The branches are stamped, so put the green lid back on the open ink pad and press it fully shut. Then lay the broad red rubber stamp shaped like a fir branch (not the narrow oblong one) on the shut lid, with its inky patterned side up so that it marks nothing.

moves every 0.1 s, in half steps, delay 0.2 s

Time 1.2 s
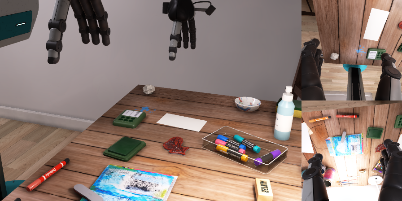C521 R468536409500600500533500594126t500425645i523574647m500574647r477574647e389492389 L523562510500600500467500406126t500576645i523426647m500426647r477426647e490520584

hold
R504502511500490500500t500506500i500494500m500494500r500494500
R506508527500476500500t500511500i500489500m500489500r500489500
R511514547500468500500t500511500i500489500m500489500r500489500
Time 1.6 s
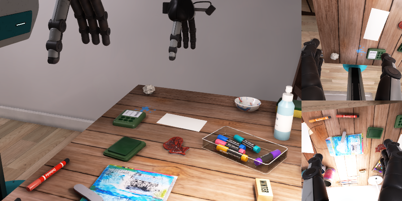C521 R469536410500600500530500595126t500426645i523572647m500572647r477572647e390492389 L523562510500600500467500406126t500576645i523426647m500426647r477426647e490520584

R516520564500464500500t500510499i500490499m500490499r500490499
R519526574500464500500t500507499i500489499m500489499r500489499
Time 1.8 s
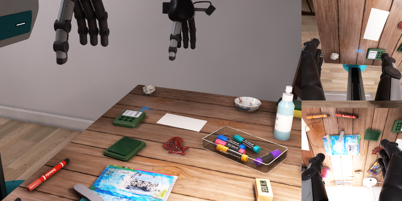C521 R469537413500600500522500598116t500432646i523566647m500566647r477566647e390492389 L523562510500600500467500406126t500576645i523426647m500426647r477426647e490520584

R520530578500464500500t500506500i500490500m500490500r500490500
R520532578502464499500t500506500i500495500m500495500r500495500
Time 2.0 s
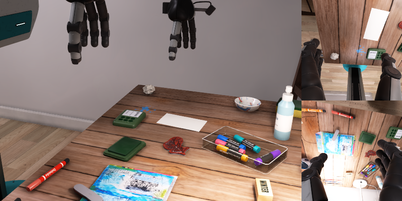C521 R471540421500600500508500600105t500437645i523560647m500560647r477560647e394493391 L523562510500600500467500406126t500576645i523426647m500426647r477426647e490520584

R518536576502466499500t500507500i500497500m500497500r500497500
R517540574500466500500t500499500i500498500m500498500r500498500
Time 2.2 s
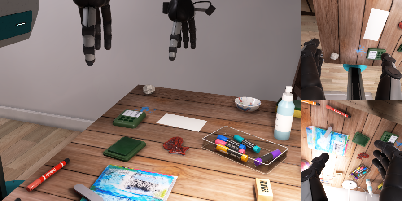C521 R474543430500600499494501600095t500440645i523553646m500553646r477553646e398493393 L523562510500600500467500406126t500576645i523426647m500426647r477426647e490520584

R517542574500464500500t500509501i500491500m500491500r500491500e542508529
R519544574502464499500t500502499i500499500m500499500r500499500e543510531
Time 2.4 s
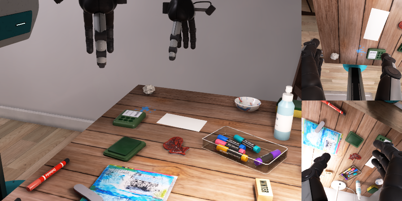C521 R476548438500600500481500598091t500444645i523552647m500552647r477552647e403495396 L523562510500600500467500406126t500576645i523426647m500426647r477426647e490520584

R518546570502466499500t500506500i500498500m500498500r500498500
R517550568500466500500t500501499i500503500m500503500r500503500
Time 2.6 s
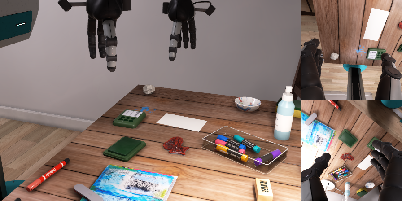C521 R478554448500600500464500593083t500446646i523548647m500548647r477548647e411496401 L523562510500600500467500406126t500576645i523426647m500426647r477426647e490520584

R517552566500464500500
R517554566502464499500
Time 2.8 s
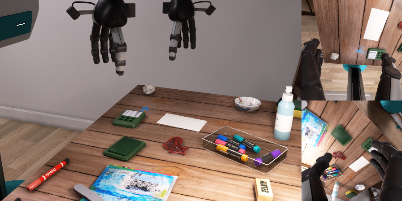C521 R480558454500600500455500589084t500447645i523549647m500549647r477549647e413497402 L523562510500600500467500406126t500576645i523426647m500426647r477426647e490520584

R516556564501464497500
R513560561499464498500
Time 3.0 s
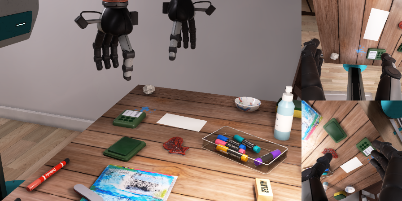C521 R482565463499600500440500580085t500447645i523550647m500550647r477550647e421502408 L523562510500600500467500406126t500576645i523426647m500426647r477426647e490520584

R512564557500466500500
R512566553502466499500
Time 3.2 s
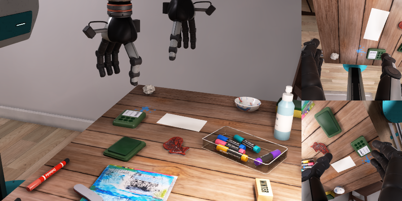C521 R484572470500600499429500571085t500447645i523550647m500550647r477550647e425505412 L523562510500600500467500406126t500576645i523426647m500426647r477426647e490520584

R513568548502464499500
R511566541500464500500
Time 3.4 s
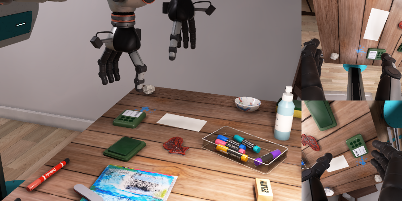C521 R485579476500600500421500561085t500447645i523550647m500550647r477550647e429509416 L523562510500600500467500406126t500576645i523426647m500426647r477426647e490520584

R508562531499466498500
R505550524501470497500
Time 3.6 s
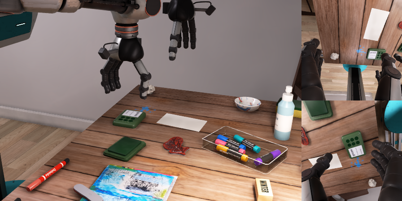C521 R487587481499600500413499549085t500447645i523550647m500550647r477550647e432514420 L523562510500600500467500406126t500576645i523426647m500426647r477426647e490520584

R502536514502476499500
R500522508500486500500
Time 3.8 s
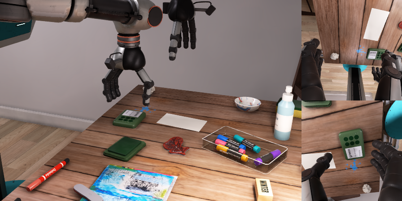C521 R487591483500600500409500541085t500447645i523550647m500550647r477550647e433516422 L523562510500600500467500406126t500576645i523426647m500426647r477426647e490520584

hold
hold
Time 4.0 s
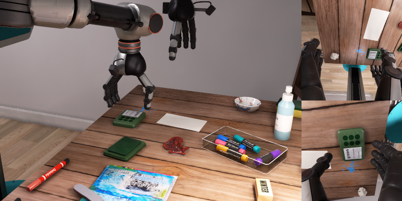C521 R487595484499600500406499533085t500447645i523550647m500550647r477550647e434518423 L523562510500600500467500406126t500576645i523426647m500426647r477426647e490520584

hold
R499502498
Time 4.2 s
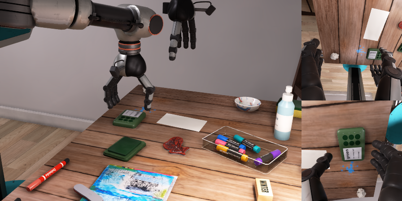C521 R487595485500600500405500532085t500447645i523550647m500550647r477550647e435519424 L523562510500600500467500406126t500576645i523426647m500426647r477426647e490520584

R499508498
R499516498
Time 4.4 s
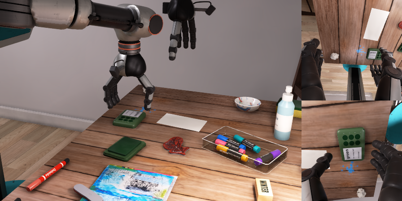C521 R487595484500600500405500533085t500447645i523550647m500550647r477550647e434519423 L523562510500600500467500406126t500576645i523426647m500426647r477426647e490520584

R499524498
R497528499
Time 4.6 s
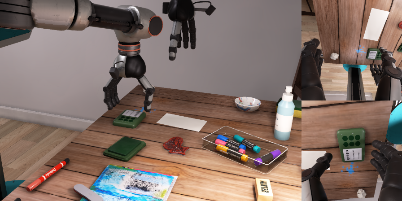C521 R487597484500600500405500533085t500447645i523550647m500550647r477550647e434520423 L523562510500600500467500406126t500576645i523426647m500426647r477426647e490520584

R499526498501500497500
R499524498
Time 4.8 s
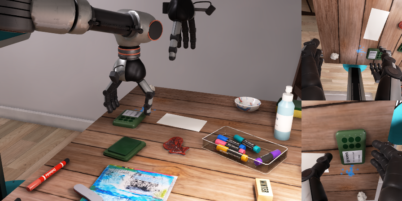C521 R487599484500600500405500533085t500447645i523550647m500550647r477550647e434521423 L523562510500600500467500406126t500576645i523426647m500426647r477426647e490520584

R498520501
R501514502
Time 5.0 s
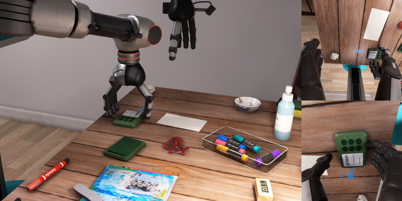C521 R487603484500600500405500533085t500447645i523550647m500550647r477550647e434523423 L523562510500600500467500406126t500576645i523426647m500426647r477426647e490520584

R502508499
R500504500
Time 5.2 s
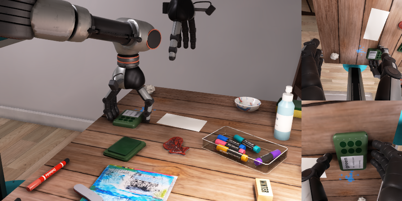C521 R487604484500600500405500533085t500447645i523551646m500551647r477551647e434524423 L523562510500600500467500406126t500576645i523426647m500426647r477426647e490520584

R500504500500500500500
Rt500504500i500497500m500497500r500497500
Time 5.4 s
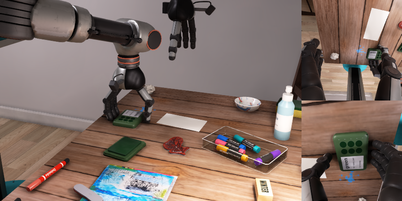C521 R487604484500600500405500533085t500447645i523551646m500551646r477551647e434524423 L523562510500600500467500406126t500576645i523426647m500426647r477426647e490520584

Rt500510500i500491500m500491500r500491500
Rt500513500i500487500m500488500r500488500
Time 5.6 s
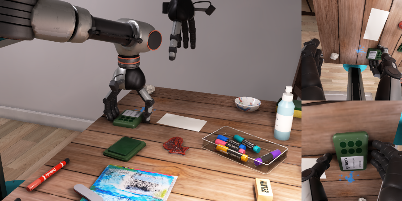C521 R487604484500600500405499533085t500448645i523551646m500551646r477551646e434524424 L523562510500600500467500406126t500576645i523426647m500426647r477426647e490520584

Rt500510500i500487500m500487500r500488500
Ri500495500m500495500r500495500
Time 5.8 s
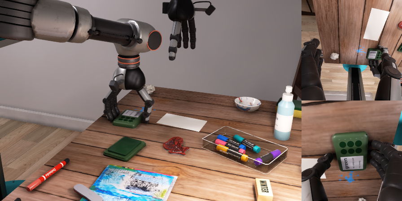C521 R487604484500600500405499533073t500454645i523546646m500545646r477545646e434524424 L523562510500600500467500406126t500576645i523426647m500426647r477426647e490520584

Rt500493500i500499500m500499500r500499500
Rt500504500i500495500m500495500r500495500
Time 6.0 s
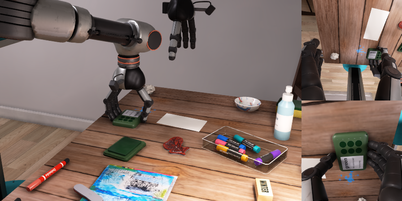C521 R487604484500600500405499533067t500457645i523542646m500542646r477542646e434524424 L523562510500600500467500406126t500576645i523426647m500426647r477426647e490520584

Rt500516498i500489499m500489499r500489499
Rt500529494i500482498m500482498r500482498
hold
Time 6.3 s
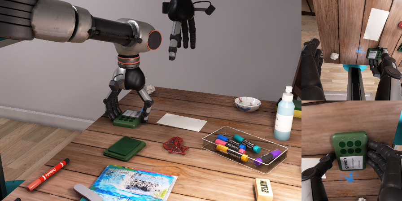C521 R487604484500600500405500533066t500456645i523540646m500540646r477540646e434524424 L523562510500600500467500406126t500576645i523426647m500426647r477426647e490520584

Rt500528494i500481498m500481498r500481498
Rt500528494
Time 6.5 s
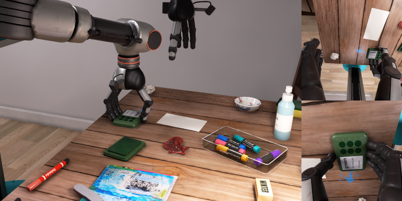C521 R487604484500600500405500533064t500457645i523540646m500540646r477540646e434524424 L523562510500600500467500406126t500576645i523426647m500426647r477426647e490520584

Rr500481497
R501502497e503492503
R501492497
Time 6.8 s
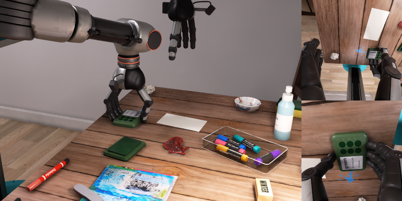C521 R487604484500600501405499533064t500458645i523539646m500539647r477539647e434524424 L523562510500600500467500406126t500576645i523426647m500426647r477426647e490520584

R501480496
R502466479500504500500
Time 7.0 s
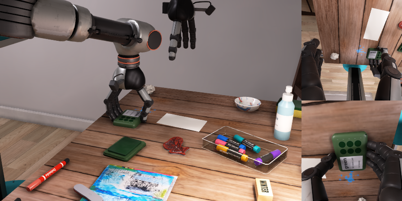C521 R487604484500600500405500533064t500457645i523539647m500539647r477539647e435523424 L523562510500600500467500406126t500576645i523426647m500426647r477426647e490520584

R503460457500508500500
R504460432500510500500
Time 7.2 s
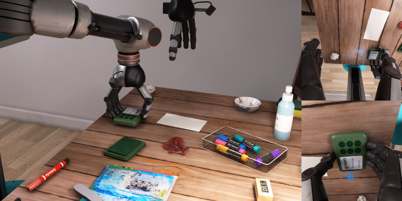C521 R487600482500600500406500534064t500457645i523539647m500539647r477539646e434521422 L523562510500600500467500406126t500576645i523426647m500426647r477426647e490520584

R504466413500510500500
R507474403500508500500
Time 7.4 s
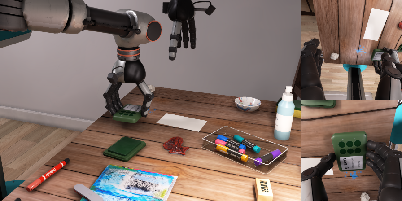C521 R487596475500600500407500537064t500457645i523539647m500538647r477538646e430518417 L523562510500600500467500406126t500576645i523426647m500426647r477426647e490520584

R507484401500508500500
R505496408498510501500
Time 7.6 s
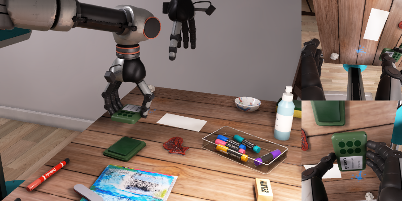C521 R488593467500600500408500540064t500457645i523539647m500538647r477538646e428517414 L523562510500600500467500406126t500576645i523426647m500426647r477426647e490520584

R506506419498510501500
R504516438498508501500
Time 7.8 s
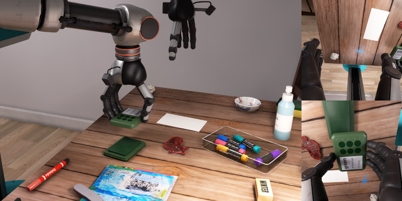C521 R489592454500600500410500544064t500457645i523538647m500538647r477538646e422517407 L523562510500600500467500406126t500576645i523426647m500426647r477426647e490520584

R503520461
R501512483500502500500
